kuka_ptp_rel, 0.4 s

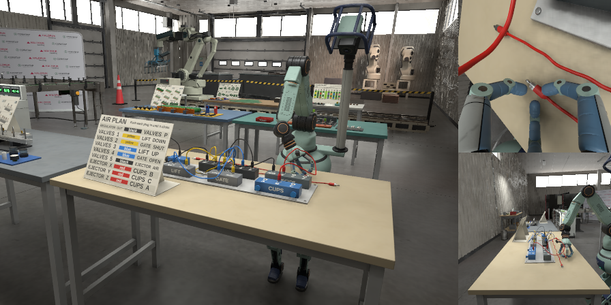R joints 5 18 129 61 42 36, 355 111 15, 5 57 -82, -6 -82 -57, 26, tips 0 -21 132, 18 11 133, -18 11 132. Torso joints 218. Base. Camera 1881 385 510, -88 -40 -25, -42 91 3

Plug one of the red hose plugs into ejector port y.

PTP_REL {A1 -0.03, A2 1.19, A3 -0.51, A4 0.69, A5 -0.34, A6 -0.89}
GRIP(26.6)
